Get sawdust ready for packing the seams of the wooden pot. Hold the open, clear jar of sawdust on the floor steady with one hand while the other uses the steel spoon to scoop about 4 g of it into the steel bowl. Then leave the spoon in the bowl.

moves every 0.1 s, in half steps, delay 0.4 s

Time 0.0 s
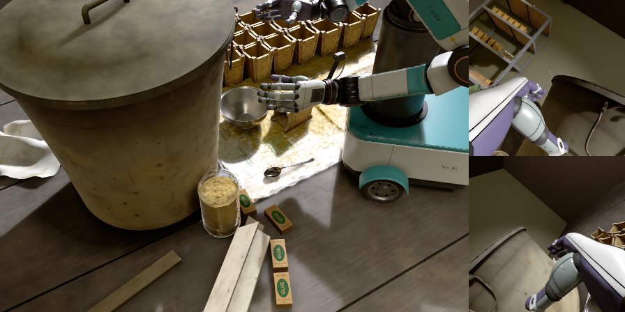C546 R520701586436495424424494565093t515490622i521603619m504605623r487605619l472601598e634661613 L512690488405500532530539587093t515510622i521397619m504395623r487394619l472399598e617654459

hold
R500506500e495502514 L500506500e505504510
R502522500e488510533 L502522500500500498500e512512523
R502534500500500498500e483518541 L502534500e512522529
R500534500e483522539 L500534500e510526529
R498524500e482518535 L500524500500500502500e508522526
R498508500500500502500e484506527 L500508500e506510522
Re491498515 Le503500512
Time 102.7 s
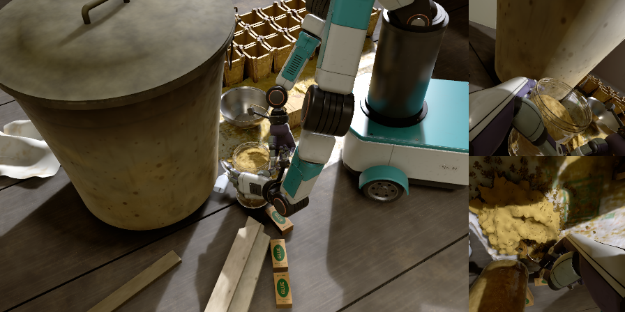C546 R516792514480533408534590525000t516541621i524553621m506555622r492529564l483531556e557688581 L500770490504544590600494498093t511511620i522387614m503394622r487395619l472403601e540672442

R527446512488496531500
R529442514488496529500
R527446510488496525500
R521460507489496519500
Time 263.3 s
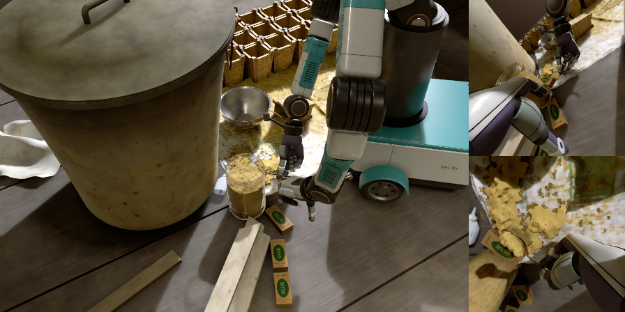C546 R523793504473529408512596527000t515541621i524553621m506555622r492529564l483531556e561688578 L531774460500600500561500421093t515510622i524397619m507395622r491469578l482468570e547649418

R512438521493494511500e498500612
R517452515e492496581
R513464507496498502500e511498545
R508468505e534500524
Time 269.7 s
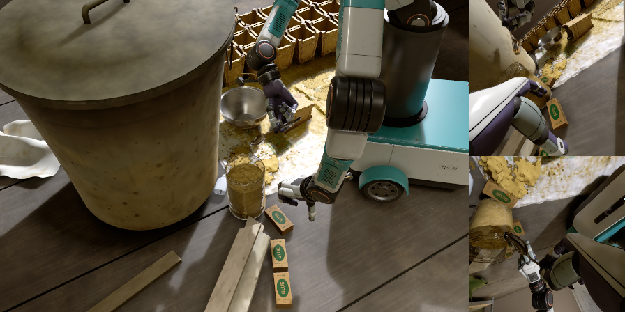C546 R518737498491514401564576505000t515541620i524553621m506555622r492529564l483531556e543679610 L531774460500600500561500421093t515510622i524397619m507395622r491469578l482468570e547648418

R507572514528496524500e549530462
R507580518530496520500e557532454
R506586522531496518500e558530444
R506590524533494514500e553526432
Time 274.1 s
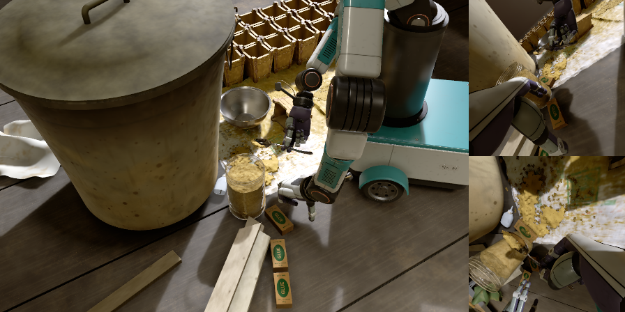C546 R527768510472508404493599511000t515541621i524553621m506555622r492529564l483531556e586690600 L531774459500600500561500421093t515510622i524397619m507395622r491469578l482468570e547648418

R480438447504492494500
R476438442501494488500
R477444437499496482500e479504455
R479456435496498476500e465504454
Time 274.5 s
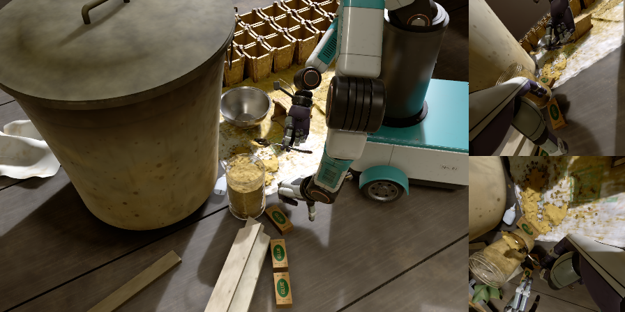C546 R526764507473509404494599511000t515541621i524553621m506555622r492529564l483531556e588690598 L531774460500600500561500421093t515510622i524397619m507395622r491469578l482468570e547648418

R481466431492498471500
R483472431490500467500e448498450
R483476435487502465500e435496465
R483482453488504467500e431496487
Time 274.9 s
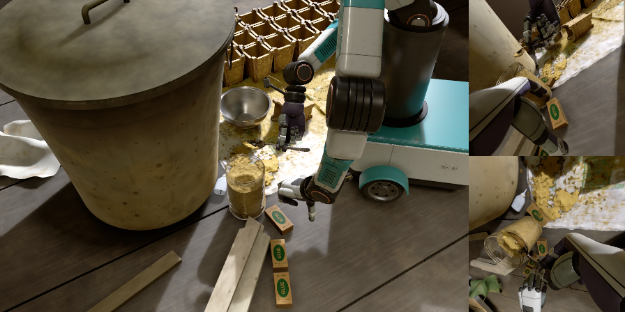C546 R522753496478512403501599512000t515541621i524553621m506555622r492529564l483531556e588691589 L531774459500600500561500421093t515510622i524397619m507395622r491469578l482468570e547648418

R484488475488504467500e436496503
R485492493486506467500e445494512
R484494501486510469500e451494518
R482496505486510469500e457494517
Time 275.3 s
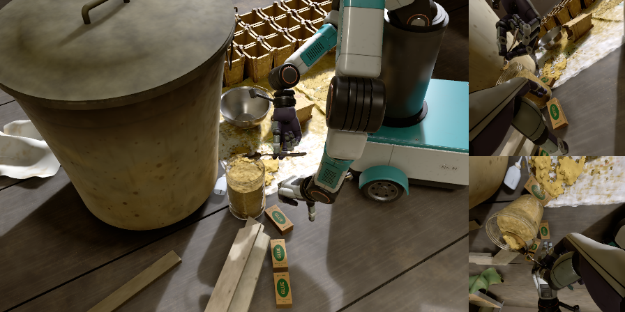C546 R517745480481510402527596505000t515541621i524553621m506555622r492529564l483531556e576690579 L531774459500600500561500421093t515510622i524397619m507395622r491469578l482468570e547648418

R482496505486510467500e459492513
R484494503486510467500e463492509
R484494503484510469500e466490506
R484496503484510469500e468490502
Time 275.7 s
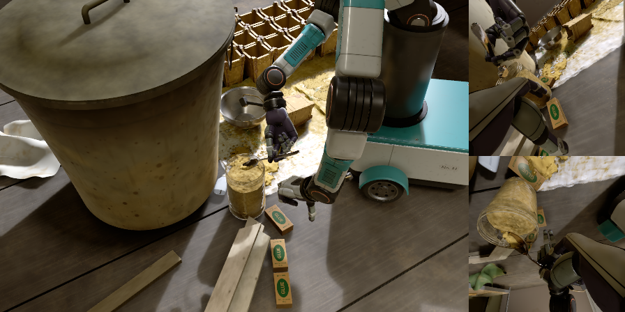C546 R513743476477505403550586493000t515541621i524553621m506555622r492529564l483531556e564689580 L531774459500600500561500421093t515510622i524397619m507395622r491469578l482468570e547648418

R482494503486510469500e472490498
R484494503486510469500e474492496
R484494503486510467500e476492496
R482494503486510467500e475492494
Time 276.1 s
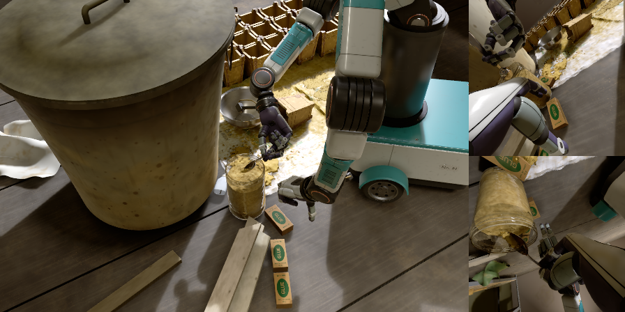C546 R510742477471501404567572481000t515541621i524553621m506555622r492529564l483531556e555687583 L531774459500600500561500421093t515510622i524397619m507395622r491469578l482468570e547648418

R484494503486510469500e479490489
R484494503486510471500e483490487
R488494501488508475500e485492487
R492496501491506483500e489496491
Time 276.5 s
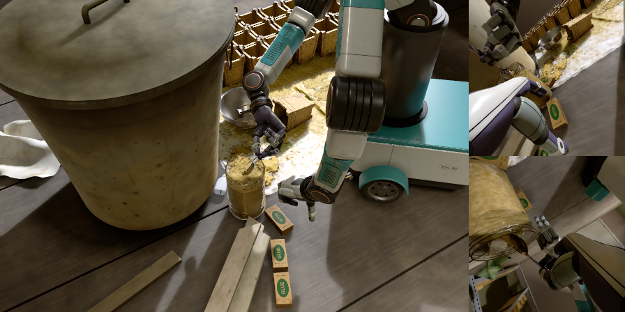C546 R506741478464498407580551468000t515541621i524553621m506555622r492529564l483531556e549685582 L531774459500600500561500421093t515510622i524397619m507395622r491469578l482468570e547648418

R494496500493504488500e494496494
R498498502498502494500
R498498502
hold
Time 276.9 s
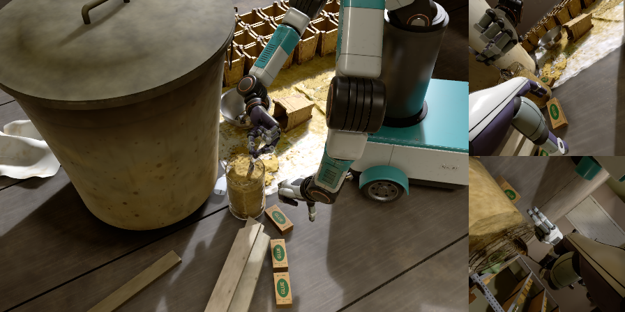C546 R502740479456498410587525457000t515541621i524553621m506555622r492529564l483531556e545683579 L531774459500600500561500421093t515510622i524397619m507395622r491469578l482468570e548648418

hold
hold
Rt501512495m500496499
hold
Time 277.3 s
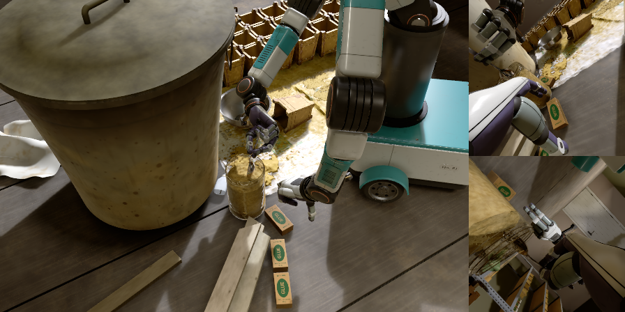C546 R501740479454499411587519455000t515541621i524553621m506555622r492529564l483531556e544683579 L531774460500600500561500421093t515510622i524397619m507395622r491469578l482468570e547648418

R504498498
hold
R502500498
hold
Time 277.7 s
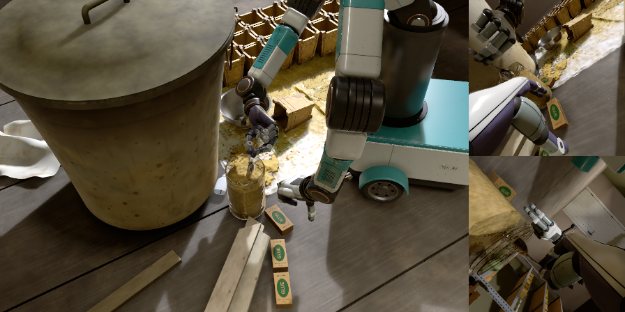C546 R501740479454498411587519454000t515541621i524553621m506555622r492529564l483531556e544683579 L531774460500600500561500421093t515510622i524397619m507395622r491469578l482468570e547648418

hold
hold
R500500500
hold
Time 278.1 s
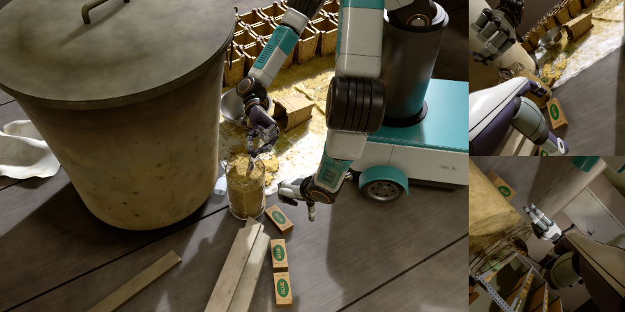C546 R501740479454498411587519455000t515541621i524553621m506556623r492529564l483531556e544683579 L531774459500600500561500421093t515510622i524397619m507395622r491469578l482468570e547648418

R500498500
hold
hold
hold
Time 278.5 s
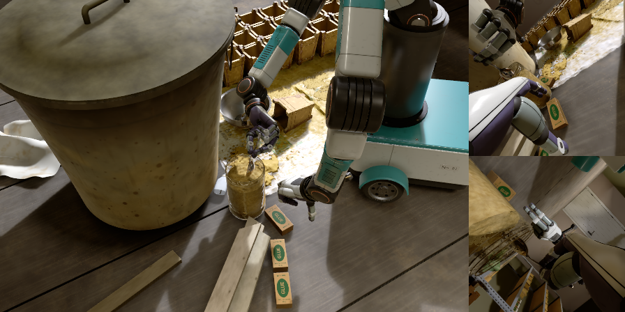C546 R501740479454498411587519455000t515541621i524553621m507556623r492529564l483531556e545683579 L531774460500600500561500421093t515510622i524397619m507395622r491469578l482468570e547648418

hold
Rt502512495m499495497
hold
R504494502502498504500
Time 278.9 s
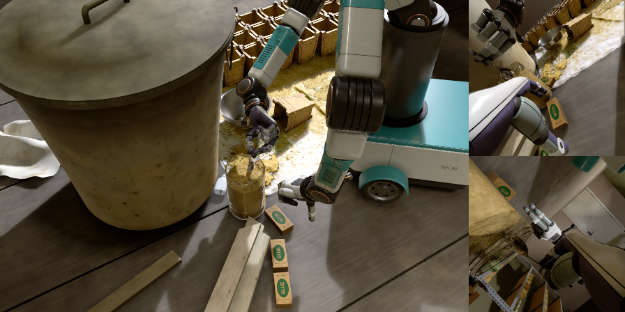C546 R501740479454498411587519455000t515541621i524553621m507556623r492529564l483531556e544683579 L531774459500600500561500421093t515510622i524397619m507395622r491469578l482468570e547648418

R508488503503494512500e490498527
R512482503505488520500e482494535
R516476505508484526500e487496539
R520472505508482528500
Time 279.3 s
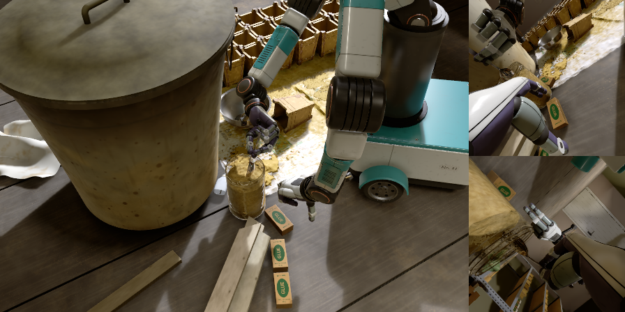C546 R501740479454498411587519455000t515541621i524553621m506555622r492529564l483531556e544683578 L531774459500600500561500421093t515510622i524397619m507395622r491469578l482468570e547648418

R520472505508482529500
R521478515512482531500
R524488528514482529500
R527498540516482527500
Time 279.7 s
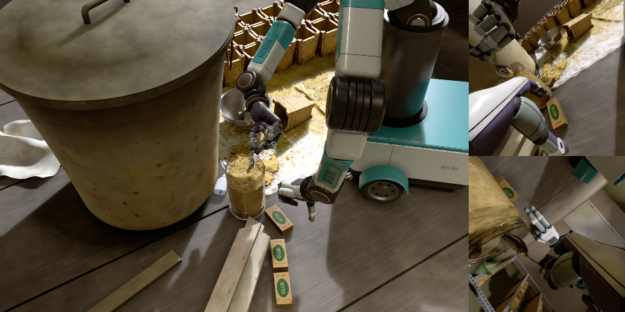C546 R504736479462496408587533463000t515541621i524553621m506555622r492529564l483531556e542683586 L531774459500600500561500421093t515510622i524397619m507395622r491469578l482468570e547648418

R530506550520482527500
R530512556520482527500
R530514556520482525500
R530520556524490524500e467462548
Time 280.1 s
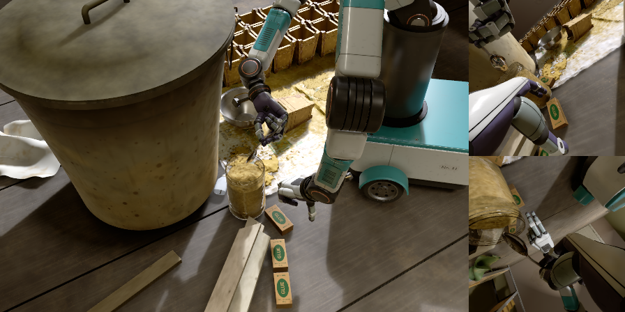C546 R509732483475498403581555478000t515541621i524553621m506555622r492529564l483531556e538680596 L531774460500600500561500421093t515510622i524397619m507395622r491469578l482468570e547648418

R530528554528498522500e465460541
R525528540521504517500e488482529
R516520521513506509500e525512516
R514510501506506506500e585552506
